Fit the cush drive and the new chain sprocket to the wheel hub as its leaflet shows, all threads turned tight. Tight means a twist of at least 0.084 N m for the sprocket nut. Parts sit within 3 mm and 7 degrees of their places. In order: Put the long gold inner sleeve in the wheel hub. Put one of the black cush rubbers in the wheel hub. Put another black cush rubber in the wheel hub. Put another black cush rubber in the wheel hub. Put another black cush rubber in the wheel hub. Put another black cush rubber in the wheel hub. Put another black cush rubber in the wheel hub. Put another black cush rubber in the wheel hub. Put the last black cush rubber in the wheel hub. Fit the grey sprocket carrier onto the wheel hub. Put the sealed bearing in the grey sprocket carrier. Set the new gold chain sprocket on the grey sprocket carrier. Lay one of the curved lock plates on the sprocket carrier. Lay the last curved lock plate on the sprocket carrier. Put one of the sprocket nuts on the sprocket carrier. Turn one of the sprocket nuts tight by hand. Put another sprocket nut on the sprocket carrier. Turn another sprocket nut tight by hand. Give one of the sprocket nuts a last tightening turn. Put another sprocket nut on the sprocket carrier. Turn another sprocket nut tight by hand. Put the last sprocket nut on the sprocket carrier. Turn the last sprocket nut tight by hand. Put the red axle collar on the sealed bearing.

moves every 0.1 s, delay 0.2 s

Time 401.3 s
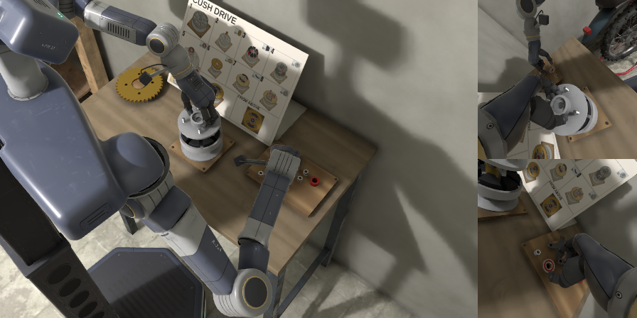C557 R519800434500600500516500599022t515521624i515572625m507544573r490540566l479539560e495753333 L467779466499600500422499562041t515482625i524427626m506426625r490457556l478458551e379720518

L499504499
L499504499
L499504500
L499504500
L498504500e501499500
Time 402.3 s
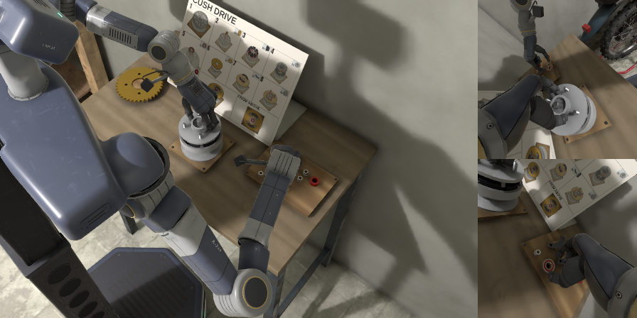C557 R519800434500600500516500599022t515521624i515572625m507544573r490540566l479539560e495753333 L467785466499600500422499562041t515482625i524427626m506426625r490457556l478458551e379722518

L498503499
L498502499
hold
hold
R498506500t500496500i500503500
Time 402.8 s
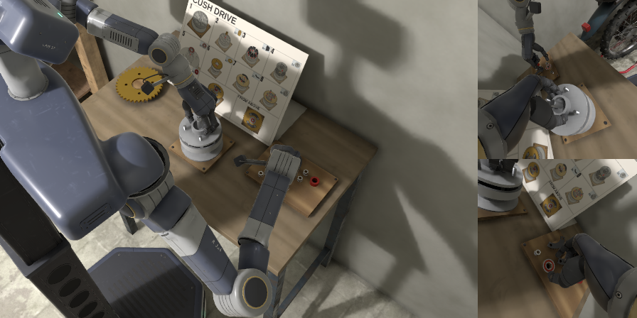C557 R519800434500600500516500599022t515521624i515572625m507544573r490540566l479539560e495753333 L467787466499600500422499562041t515482625i524427626m506426625r490457556l478458551e379724517

R498513500501500500500
R498515499
R499512499
R499507500
R499502500
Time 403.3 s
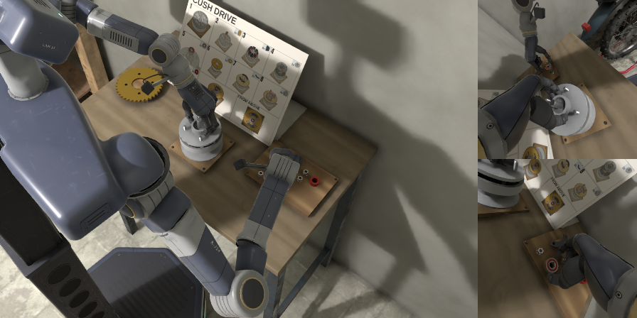C557 R519805434500600500516500599027t515518624i515575625m507544574r490540566l479539560e493755333 L467787466499600500422499562041t515482625i524427626m506426625r490457556l478458551e379724517

hold
hold
Rt500506500i500495500 Lt501488498i499506499m500506499
Lt501500500i500501500m500501500
Ri500495500 Lt500502500i500498500m500499500
Rt500504500i500495500 Lt500503500i500497500m500497500
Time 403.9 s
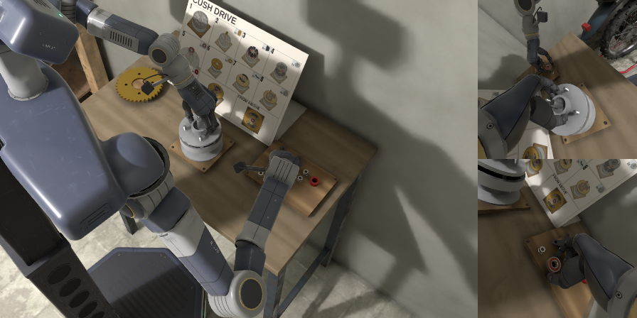C557 R519807434500600500516500599023t515520624i515573625m507544574r490540566l479539560e492756334 L467787466499600500422499562042t515483625i524426626m506426626r490457556l478458551e379724517

Rt500499500i500495500 L499500500t500503500i500496500m500496500
Rt501503499i501496499l500500499 Lt500505500i500493500m500494500r500501502l500501501
Rt501508498i501493498m500500498r500500498l501501498 Lt500503500i500495500r500503504l501502505
Rt501513497i501491497m500500497r500500497l501500497 Lt500501500r500501505l500501504
Rt501512498i501490498m500500497r500500497l501501497 Lr500501503l501502504
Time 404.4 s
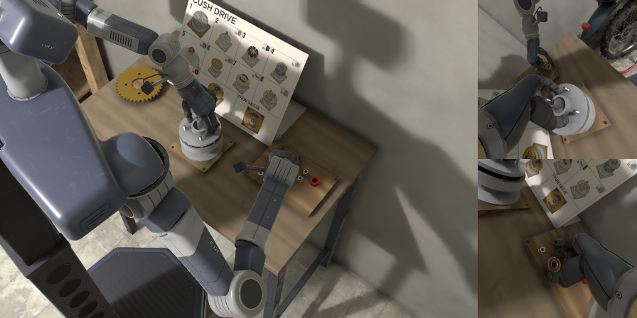C557 R519807434500600500516500599019t515522624i515569625m507544574r490540566l478539559e492756334 L467787466499600500422499562053t515488625i524420626m506420626r490458557l478459551e379724517

Rm500500497r500500497 Lr500500502l500501504
R498493500m500500497r500500497l501500498 L499492499r500500502l501501504
R496482501t500507499i501493499m500500497r500500497l500500498 L499480499m500501500r500500502l500499503
R488475506t500503499i501495499m500500497r500500497l500500498 L496471506499498501500r500500502l501500502
R475474514m500500497r500501498 L492465517498494502500r500500502e485482504
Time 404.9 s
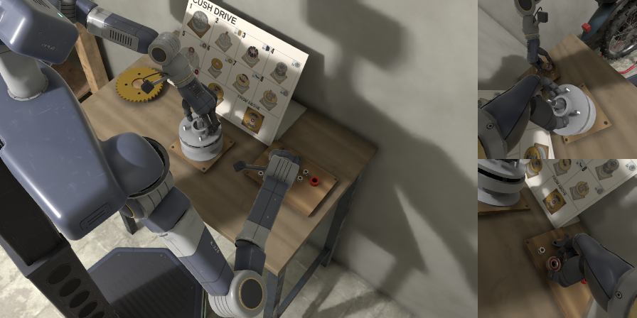C557 R519805434500600501516500599017t515524624i515569625m507544569r490540561l479540556e493756334 L467785466499600500422499562055t515488625i524419626m506418626r490459562l479461558e379723517

R465474521m500500499l500501499 L486474530496490503500r500500502e475487502
R461476523t500505499i500496499 L481493540494488503500r500500502e467501498
R461477523 L479508546493486503500e464510495
R461478523t500506499 L478514547493485504500r500501501e467512493
R462478523i501495499r499501500 L477515547493485504500e469513491
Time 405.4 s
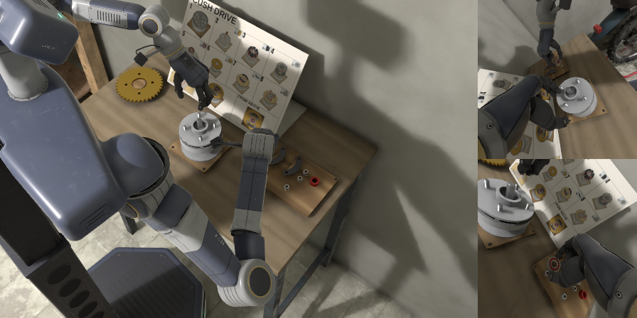C557 R503791443500600500516500599019t515523624i515569625m507544566r490541559l479541553e497756339 L461774480496600493413500549055t515488625i524418626m506419626r490459565l479461560e368718518

R462478522 L477516545492486503500e472514490
R462478522 L475516544492486502500e476512490
R462478523t501506499m500500499 L473515543493485502500e479511490
R462477522 L471515542493485502500e480512489
R462477522 L469516541493485501500e482513488
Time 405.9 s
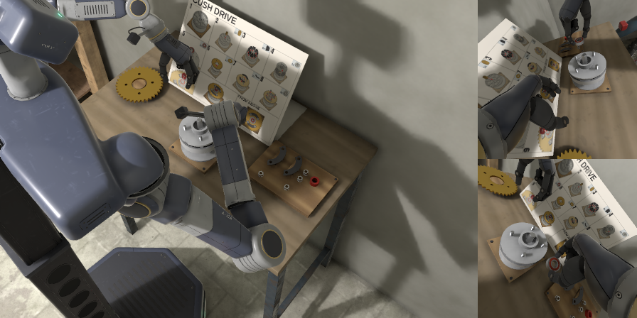C557 R483780456500600500516500599019t515523624i515569625m507544566r490542559l479541553e504756358 L448783505495597476403500523055t515488625i524418626m506419626r490460566l479461560e352725513

R468486518 L467516538492485501500e483511488
R478502512 L464515536492486500500e485510488
R488510506 L463515534493486500500e486511488
R495509501 L461514532493485500500e488511488
R500505498 L460514531493485499500e490510489
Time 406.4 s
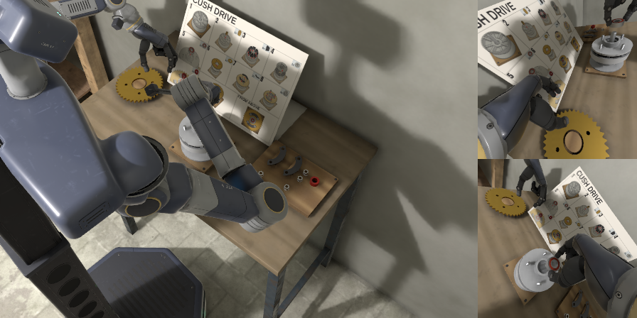C557 R467774466500600500516500599018t515523624i515569625m507544565r490542559l478541553e506753380 L430792527502592461400500495055t515488625i524419626m506419626r490460566l479461560e341732506

L460515530493486498500e494509492
R500500499500501500500 L463515527493487499500
L470514522495490499500
L481512514497493499500
L492508505
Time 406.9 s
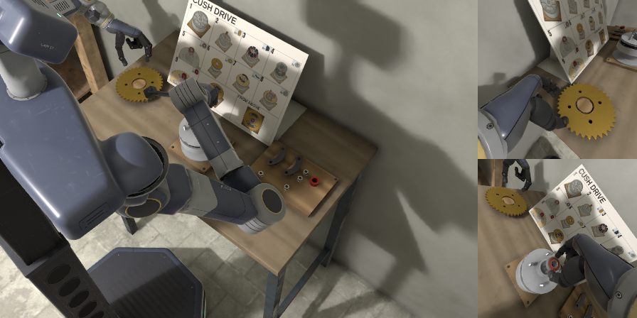C557 R466776467500600500517500599018t515523624i515569625m507544565r490542559l478541553e505754381 L410800544516586451405500469055t515488625i524419626m506419626r490460566l479461560e336737501

L499504499
hold
hold
hold
hold
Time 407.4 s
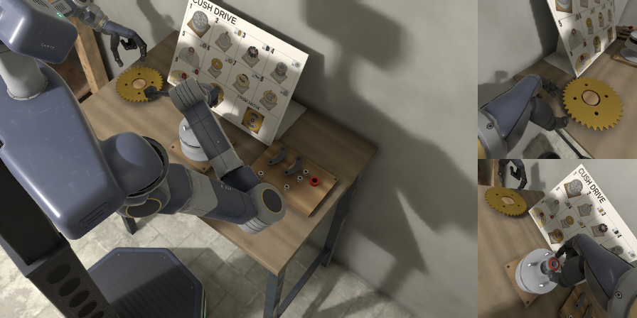C557 R467776467500600500517500599018t515523624i515569625m507544565r490542559l478541553e505754381 L407803546519585450406500465055t515488625i524418626m506419626r490460566l479461560e337740500

hold
hold
hold
R501500498
R501500497 L501498498
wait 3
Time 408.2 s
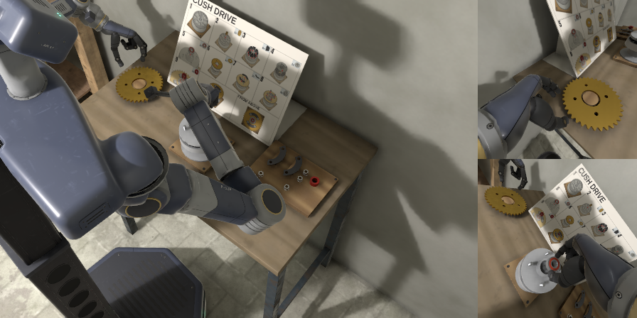C557 R467776466500600500517500599018t515523624i515569625m507544565r490542559l478541553e505754380 L407803546518585450406500465055t515488625i524418626m506419626r490460566l479461560e337740500

Li499499500m500501499
Lt500506501i498493501m499511495
Lt500514500i495484500m499527481
Lt500520499i494481499m499533463
Lt501518498i494484497m500525460
Li498491498m500510473
Lt500505499i498497499m501502486
Lm501500493
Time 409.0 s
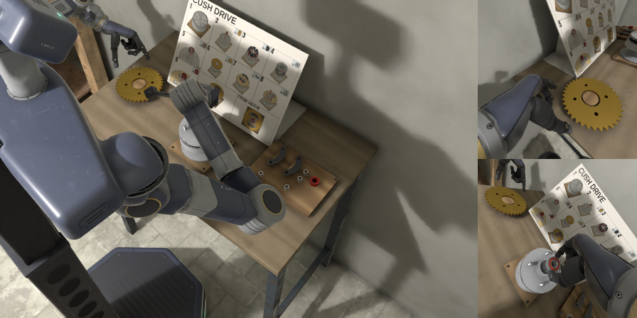C557 R467776466500600500517500599018t515523624i515569625m507544565r490542559l478541553e505754380 L407803546518585450406500465067t515508624i517397625m505454590r490460566l479461560e337740500

hold
R500500498 Lt500491502i499508502
R501503498500499499500 Lt500486501i499512501
R501505498 Lt500486501i500512501
R500505498 Li500507499
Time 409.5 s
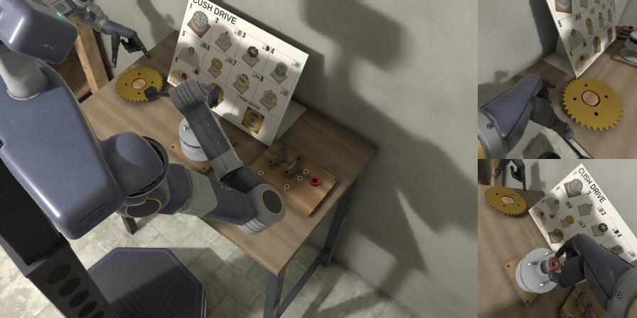C557 R467776466500600500517500599018t515523624i515569625m507544565r490542559l478541553e505754380 L407803546518585450406500465070t515511623i515397625m506456574r490460566l479461560e337740500

R500505498 Lt500496499i500509499
R500506499 Lt500497498i500511499
R500508499 Lt500491499i500505500
R500510498 Lt500494500
R500509498e500501496 Lt500496500i500506500m500500499r500500499l500500499
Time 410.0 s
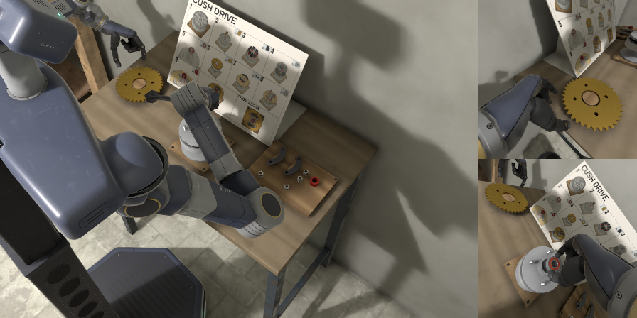C557 R467780466501600500516500599018t515523624i515569625m507544565r490542559l478541553e504756379 L407803546518585450406500465045t515496625i515416625m506456574r490460566l479461560e337740500

R500508498 Lt500498500i500504500m499500500r500499500l500499500
R500505499 Lt500498500i500502500m499500500r500499500
R500502498 Lt501492500i501505500m500500499r500500499l500500499
Rt500504499i500495499m500500501 Lt500499500i500501500m501500500r500501500l500501500
Lt500496500i500505500m501500499l500500499
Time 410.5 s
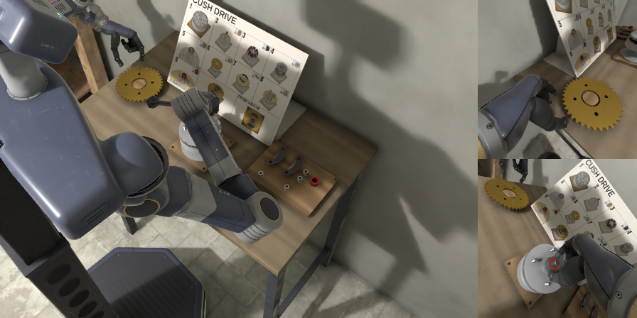C557 R467784466501600500516500599018t515524624i515570625m507544565r490542559l478541553e503757377 L407803546518585450406500465035t515488624i515421625m506456574r490459566l479461560e337740500

Rt500504500 Lt500501500i500497500m500500501r500500501l500500501
Li500497500
hold
Rt500502500i500498500 Lt500501500
R500500499t500500499i500499500
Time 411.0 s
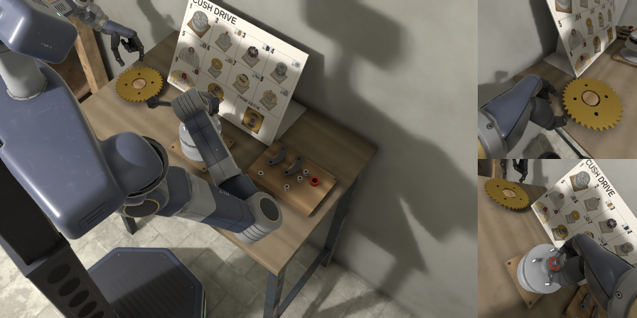C557 R467784466501600500516500599018t515524624i515570625m507544566r490542559l478541553e503757376 L407803546518585450406500465031t515485624i515422625m506456574r490460566l478461560e337740500

Rt500498499i500501500
Ri500502500
Rt500498500
Rm500500501r500500501l500500501
R500498499i500501500m500499504r500500502
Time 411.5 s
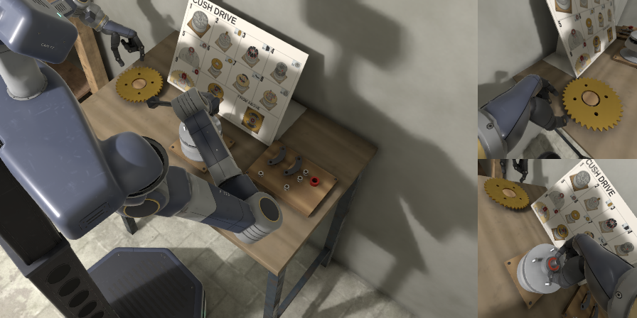C557 R467784466501600500516500599020t515522624i515571625m507544566r490542559l478541553e503757376 L407803546518585450406500465032t515486624i515421625m506456574r490460566l478461560e337740500

R500495499500500501500m500500506l500500503
R499493499t500499501m499500506r500500502l500500502
R499492499r500500502
R500493499r500500502l500500502
Rm500500501r500500502
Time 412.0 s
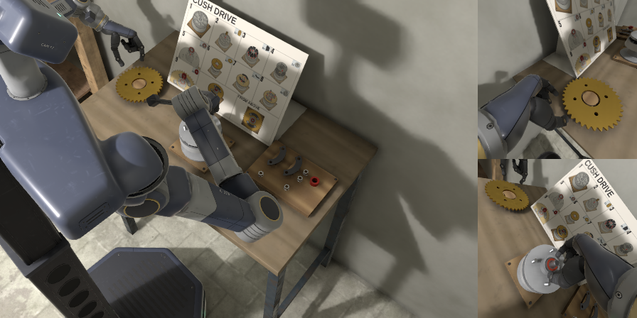C557 R467783466500600500516500599022t515521624i515573625m507544572r490542561l478541556e503756377 L407803546518585450406500465032t515486624i515421625m506456574r490460566l478461560e337740500

Rr500500502
Rr500500502
Rl501499501
Rt500509500i500491500r500499502l501498502
Rt500504499i500497499
Rt500508499i501492499m500500499r500499499l501500499
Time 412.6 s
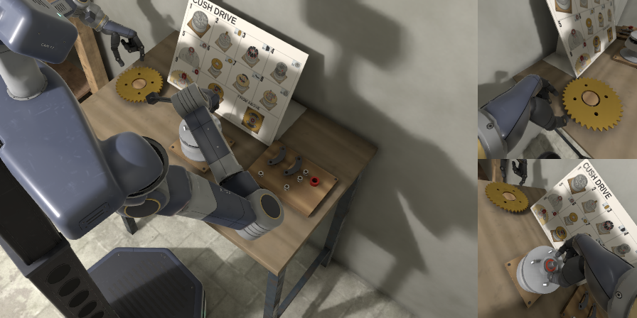C557 R467781466500600500516500599023t515520625i515573625m506543574r490541565l478540558e504756378 L407803546518585450406500465032t515486624i515421625m506456574r490460566l478461560e337740500

Rt500505500i500495500m500500501r500499500l501500500
Rt500503500i500497500
Rt500503500i500497500r500500501l500500501
Ri500497499
Rt500506499i501493499m500500498r500501498l500500498
Rt500499500i500501500m500501500r500501500l501500500
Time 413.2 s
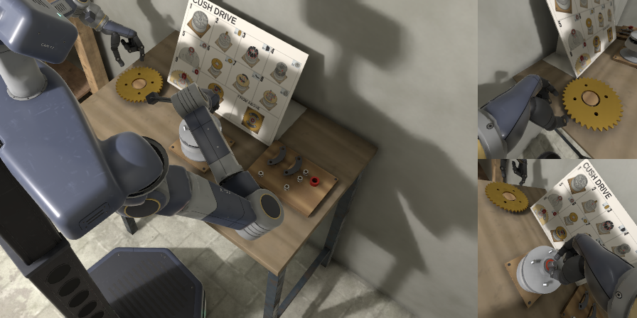C557 R467781466500600500516500599009t515530624i515564625m506543574r490540566l479539560e504756378 L407803546518585450406500465032t515486624i515421625m506456574r490460566l478461560e337740500

Rt500503499i500498500m500500499r500500499l500500499
Rt501507498i501495498m500500497r500500498l500501498
Rt501510497i501491497r500500497l500500497
Ri501493498m500500497r500500497l501500497
Rm500500497r500500497l501501498
R499500499m500500497r500500497l501501498
